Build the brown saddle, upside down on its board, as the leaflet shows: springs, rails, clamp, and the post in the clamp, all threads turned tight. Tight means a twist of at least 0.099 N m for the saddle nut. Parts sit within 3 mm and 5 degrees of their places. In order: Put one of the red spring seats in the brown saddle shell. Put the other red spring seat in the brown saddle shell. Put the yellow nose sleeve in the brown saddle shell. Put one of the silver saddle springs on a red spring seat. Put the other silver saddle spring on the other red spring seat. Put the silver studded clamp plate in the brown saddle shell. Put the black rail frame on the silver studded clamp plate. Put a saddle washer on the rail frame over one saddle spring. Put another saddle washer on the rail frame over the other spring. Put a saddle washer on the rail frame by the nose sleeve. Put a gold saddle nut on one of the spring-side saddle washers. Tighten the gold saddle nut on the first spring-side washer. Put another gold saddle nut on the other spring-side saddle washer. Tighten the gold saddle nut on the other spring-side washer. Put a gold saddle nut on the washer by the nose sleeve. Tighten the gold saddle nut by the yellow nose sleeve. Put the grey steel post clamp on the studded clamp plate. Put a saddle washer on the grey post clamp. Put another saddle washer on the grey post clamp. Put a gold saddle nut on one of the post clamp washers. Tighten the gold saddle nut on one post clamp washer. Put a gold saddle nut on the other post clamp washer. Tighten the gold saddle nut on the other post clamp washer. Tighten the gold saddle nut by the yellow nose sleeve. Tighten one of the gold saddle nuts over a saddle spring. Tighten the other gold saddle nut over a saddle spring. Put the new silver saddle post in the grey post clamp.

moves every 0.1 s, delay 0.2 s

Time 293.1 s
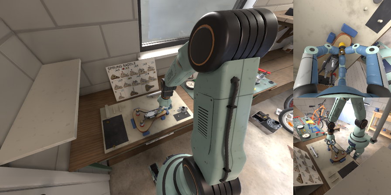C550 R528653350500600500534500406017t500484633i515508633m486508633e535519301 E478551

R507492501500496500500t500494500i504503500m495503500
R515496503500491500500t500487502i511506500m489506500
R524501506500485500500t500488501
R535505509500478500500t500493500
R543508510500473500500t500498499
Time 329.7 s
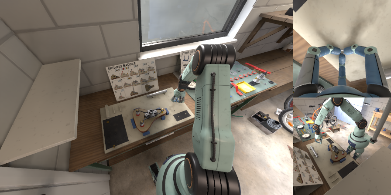C550 R565672383500600500422500563010t500487633i512506633m489506633e553544328 E478551

hold
Rm504498497
hold
hold
R500491499
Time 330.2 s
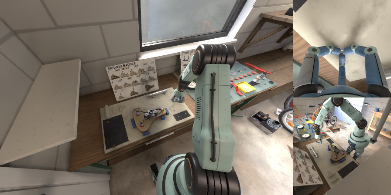C550 R565672383500600500422500563010t500487632i511506633m489506633e553544328 E478551

R498481498500498500500
R492473494500495500500
R485470489500491500500
R477475483500486500500
R472483479500483500500
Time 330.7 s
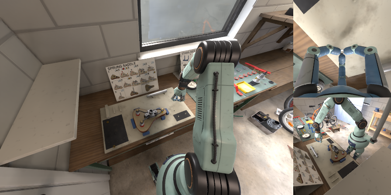C550 R563665382500600500420500560010t500487632i511506633m489506633e552539324 E478551

R470488477499482500500
R470489477499482500500
R470490477500482500500
R469489477500482500500
R470489477499482500500
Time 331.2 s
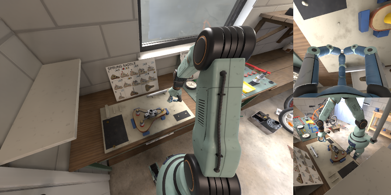C550 R549655371500600500406500533010t500487632i511506633m489506633e544528314 E478551

R470490477499482501500
R470490476499482501500
R469490476499482500500
R469489477500482500500
R470490478500482501500
